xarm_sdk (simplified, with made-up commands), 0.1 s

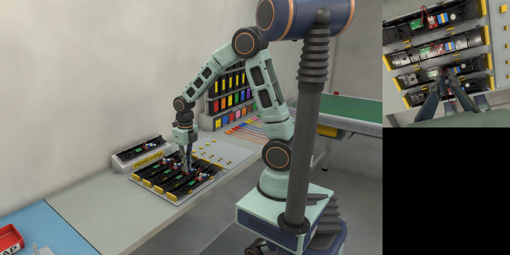R 421 49 855, 1 0 -100, 0 -100 0, 10. Base. Camera -306 800 1448, 63 -68 -37, -74 -67 -3
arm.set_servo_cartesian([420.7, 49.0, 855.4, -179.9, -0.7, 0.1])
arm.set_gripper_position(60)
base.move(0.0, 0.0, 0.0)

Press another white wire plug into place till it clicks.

arm.set_servo_cartesian([420.5, 48.3, 855.3, -180.0, -0.7, 0.1])
arm.set_gripper_position(123)
base.move(0.0, -0.1, 0.0)
